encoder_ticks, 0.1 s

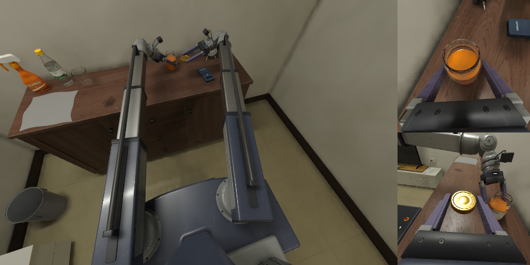R joints 18 220 220 71 -110 83, 838 -198 136, -6 95 -31, 100 6 0, 60. L joints -9 224 238 41 -67 114, 971 -122 42, 29 -65 -70, -92 -40 0, 80. Torso joints 521. Camera 27 -21 656, 49 -15 -86, -30 -95 0
2247,220,220,2854,796,2994,60,1945,224,238,2510,1282,3344,80,521

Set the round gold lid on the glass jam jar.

2248,220,220,2854,796,2994,59,1945,225,238,2509,1281,3345,40,521
